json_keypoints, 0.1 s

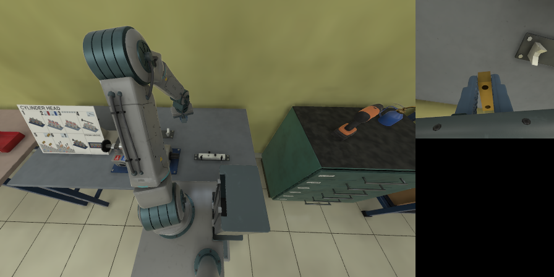R 82 -499 158, 8 -26 -96, 94 33 -1, 17. Base. Head -89 54. Camera -75 77 766, 1 -58 -81, -100 -2 0
{"arm": {"points": [72.5, -468.4, 273.3, 64.5, -505.3, 157.9, 99.8, -493.1, 157.6]}, "base": [0.0, 0.0, 0.000], "head": [-1.547, 0.947]}

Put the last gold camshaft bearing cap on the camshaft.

{"arm": {"points": [103.2, -428.4, 291.4, 102.6, -461.4, 175.6, 121.9, -455.8, 175.7]}, "base": [-0.1, 0.0, 0.000], "head": [-1.546, 0.947]}
